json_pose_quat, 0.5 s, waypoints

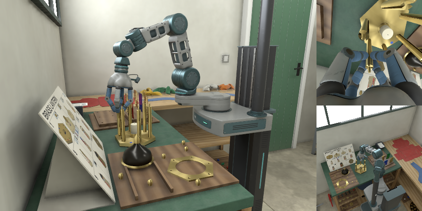R 580 38 145, 14 8 -99, 29 95 12, 11, tips 0 -16 156, 16 0 157, 0 14 156, -14 0 157. Base. Camera 693 1013 394, -28 -93 -24, -96 30 -1
{"arm": {"position": [0.580, 0.038, 0.145], "rotation": [0.063, 0.150, 0.985, 0.052], "gripper": 0.011, "thumb": [0.000, -0.016, 0.156], "index": [0.016, 0.000, 0.157], "middle": [0.000, 0.014, 0.156], "ring": [-0.014, 0.000, 0.157]}, "base": [0.000, 0.000, 0.000]}

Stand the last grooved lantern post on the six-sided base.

{"arm": {"position": [0.580, 0.039, 0.133], "gripper": 0.000, "thumb": [0.000, 0.005, 0.144], "index": [-0.018, 0.000, 0.132], "middle": [0.000, -0.018, 0.132], "ring": [0.020, 0.000, 0.131]}}
